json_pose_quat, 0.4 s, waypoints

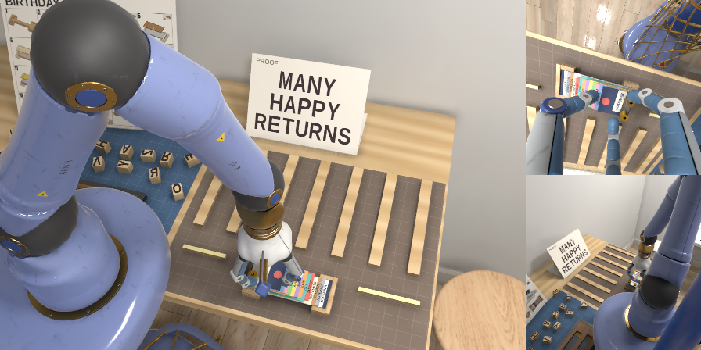R 271 -216 78, 0 0 -100, -10 100 0, 48, tips 0 -32 147, 28 16 146, -28 16 146. Base. Camera -47 -514 896, 46 42 -78, 60 -80 -7
{"arm": {"position": [0.271, -0.216, 0.078], "rotation": [0.002, 0.048, -0.999, 0.000], "gripper": 0.048, "thumb": [0.000, -0.032, 0.147], "index": [0.028, 0.016, 0.146], "middle": [-0.028, 0.016, 0.146]}, "base": [0.000, 0.000, 0.000]}

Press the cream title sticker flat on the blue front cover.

{"arm": {"position": [0.277, -0.216, 0.078], "rotation": [-0.001, 0.172, -0.985, -0.003]}}
